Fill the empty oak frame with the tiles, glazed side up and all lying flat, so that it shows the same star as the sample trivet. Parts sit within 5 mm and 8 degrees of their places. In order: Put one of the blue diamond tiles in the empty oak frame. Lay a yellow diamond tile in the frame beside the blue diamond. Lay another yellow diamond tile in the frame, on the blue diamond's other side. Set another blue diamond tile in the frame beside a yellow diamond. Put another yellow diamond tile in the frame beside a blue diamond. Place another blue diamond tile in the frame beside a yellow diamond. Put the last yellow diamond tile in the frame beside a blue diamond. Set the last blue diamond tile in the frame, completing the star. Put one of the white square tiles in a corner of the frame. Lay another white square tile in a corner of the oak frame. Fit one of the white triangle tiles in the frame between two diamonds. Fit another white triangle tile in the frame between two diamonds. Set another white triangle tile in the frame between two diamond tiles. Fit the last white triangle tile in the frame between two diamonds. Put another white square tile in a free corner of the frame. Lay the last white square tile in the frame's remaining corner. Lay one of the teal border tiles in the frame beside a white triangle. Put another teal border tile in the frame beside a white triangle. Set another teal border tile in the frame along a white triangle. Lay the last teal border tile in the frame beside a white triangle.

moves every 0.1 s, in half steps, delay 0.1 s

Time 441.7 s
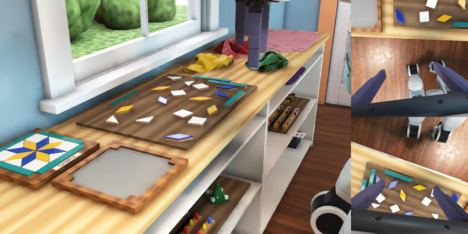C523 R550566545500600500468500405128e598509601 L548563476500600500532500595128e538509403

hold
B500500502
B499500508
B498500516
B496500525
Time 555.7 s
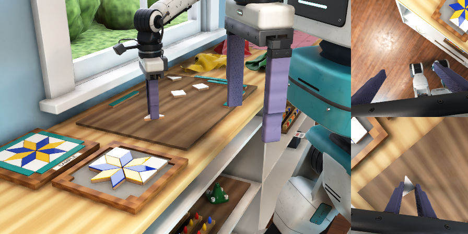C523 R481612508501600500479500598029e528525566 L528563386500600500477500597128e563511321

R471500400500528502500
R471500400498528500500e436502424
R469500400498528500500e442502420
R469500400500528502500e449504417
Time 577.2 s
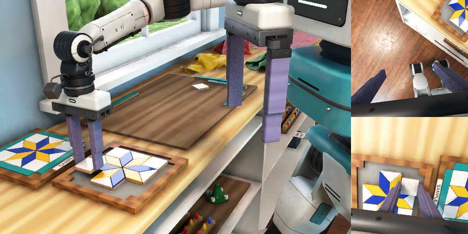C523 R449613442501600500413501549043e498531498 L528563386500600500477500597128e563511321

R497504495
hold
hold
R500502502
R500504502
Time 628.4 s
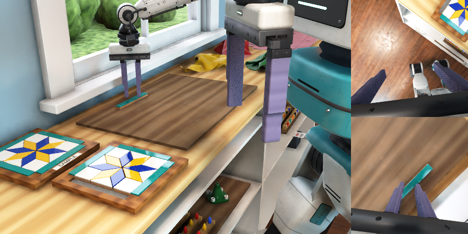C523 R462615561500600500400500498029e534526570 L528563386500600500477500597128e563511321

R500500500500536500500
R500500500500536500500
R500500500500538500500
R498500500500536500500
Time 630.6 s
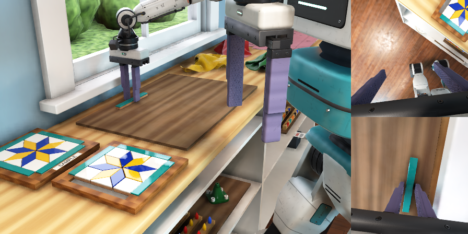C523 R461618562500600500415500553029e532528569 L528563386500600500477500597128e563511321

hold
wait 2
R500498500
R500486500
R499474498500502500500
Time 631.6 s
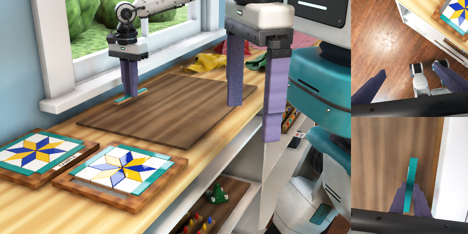C523 R461612557500600500418500558018e533526570 L528563386500600500477500597128e563511321

R496498402500530500500e472492481
R497500396500534500500
R496500394500536500500
R496502394498534500500
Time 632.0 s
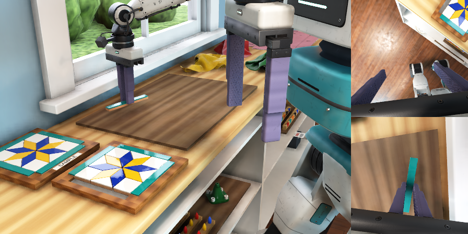C523 R460612536500600501434499575018e527525566 L528563386500600500477500597128e563511321

R496500392498534500500
R498500392500536500500
R498500394500536500500
R498500394498534500500
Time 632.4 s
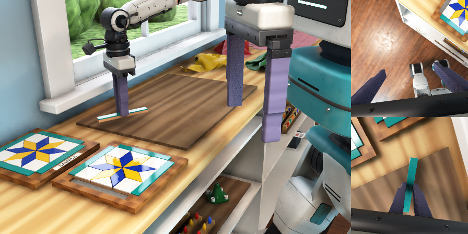C523 R459612513500600500456500590018e517527557 L528563386500600500477500597128e563511321

R496498394498534500500e459498442
R496498394500536502500
R496498394500536502500
R498500394500534500500
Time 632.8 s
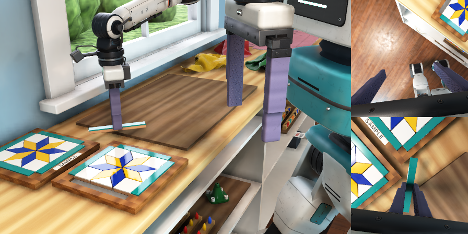C523 R458612489500600500481500598018e508527543 L528563386500600500477500597128e563511321

R496500394500534500500
R496500394500536500500
R496500394500536502500
R496500394500534502500
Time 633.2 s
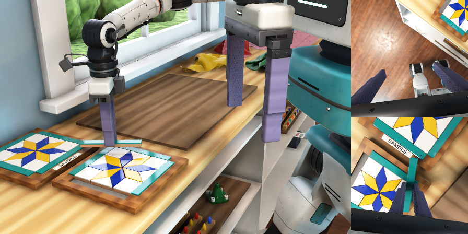C523 R458612466501600500507500600018e500529525 L528563386500600500477500597128e563511321

R496498394500534502500
R497498396498534501500
R497502404498532501500
R496506417500528500500
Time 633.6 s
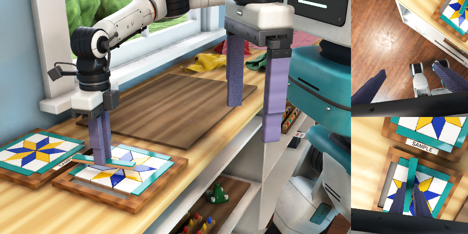C523 R457612442500600500533500594018e498531504 L528563386500600500477500597128e563511321

R497510437500520500500
R498510460500512502500
R498508483
hold
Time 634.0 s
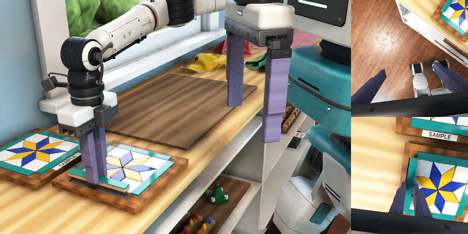C523 R457614428500600500548500588018e500533488 L528563386500600500477500597128e563511321

hold
hold
R500502500
R500504500
R500506500
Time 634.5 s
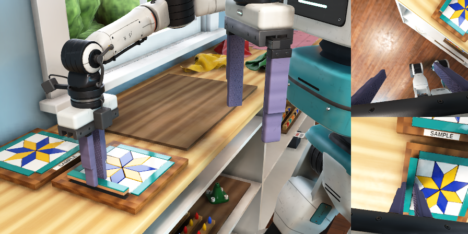C523 R456614427500600500548500588018e500533487 L528563386500600500477500597128e563511321

R500506500
R501506502
R501504504
R501504502
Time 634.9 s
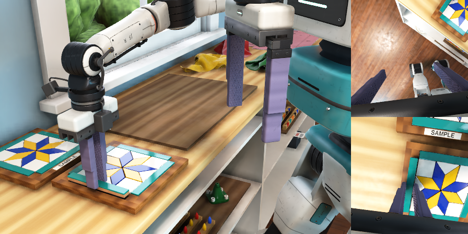C523 R457616428500600500548500588018e500534487 L528563386500600500477500597128e563511321

R500506500
R500504500
hold
hold
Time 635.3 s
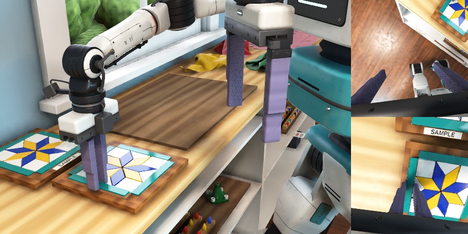C523 R457617428500600500548500588018e500534488 L528563386500600500477500597128e563511321

R500500500500500500510
R500500500500500500506
hold
hold
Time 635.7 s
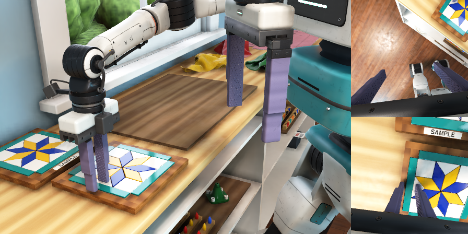C523 R457617428500600500548500588028e500534488 L528563386500600500477500597128e563511321

hold
hold
R500498500
R500490500
R501478502
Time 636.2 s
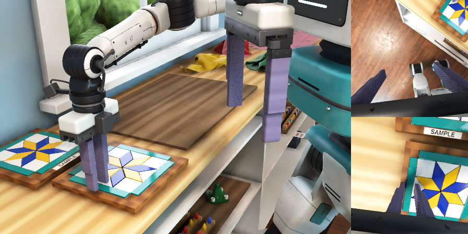C523 R457617428500600500548500588024e500534488 L528563386500600500477500597128e563511321

R507462514
R515450531500502500540
R524444545500500500540e486458565
R530444555500500498540
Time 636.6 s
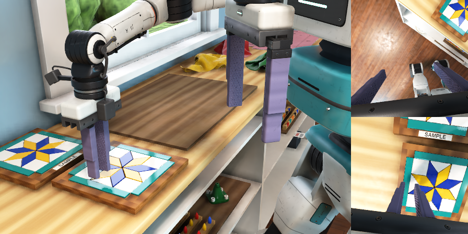C523 R458609431499600500549500587024e498530494 L528563386500600500477500597128e563511321

R534448562500500498540
R535452564500500498540
R535458566500500498540
R535464566500500498540
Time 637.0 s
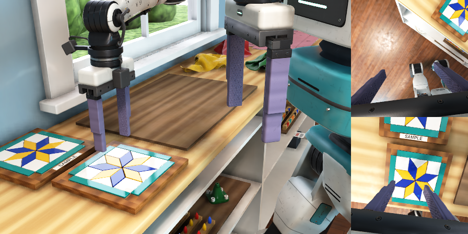C523 R465597444499600500549500587086e498522512 L528563386500600500477500597128e563511321

R532472562500500498522
R528476552
R523484539
R516490527
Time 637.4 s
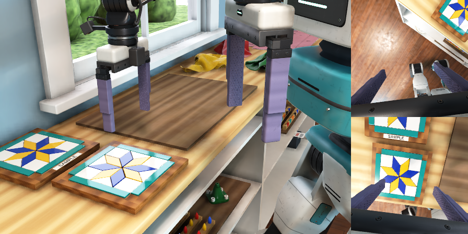C523 R472591457499600500549501587128e501518527 L528563386500600500477500597128e563511321

R507496514
hold
hold
hold
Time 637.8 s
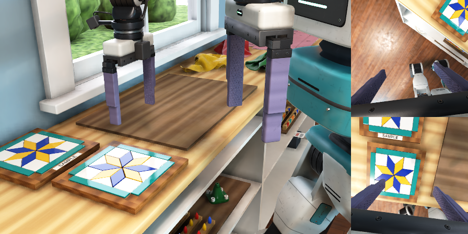C523 R474589461500600500549500587128e502517531 L528563386500600500477500597128e563511321

hold
hold
hold
hold
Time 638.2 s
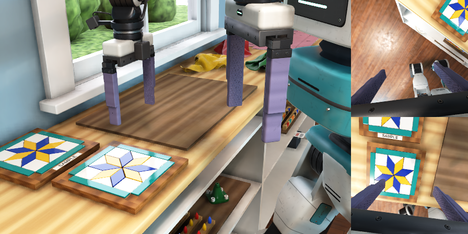C523 R474589461500600500549500587128e502518531 L528563386500600500477500597128e563511321

hold
hold
hold
hold
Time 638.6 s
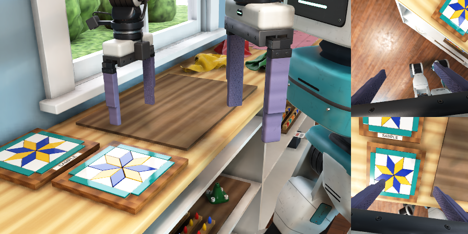C523 R474589461500600500549500587128e502518531 L528563386500600500477500597128e563511321

done
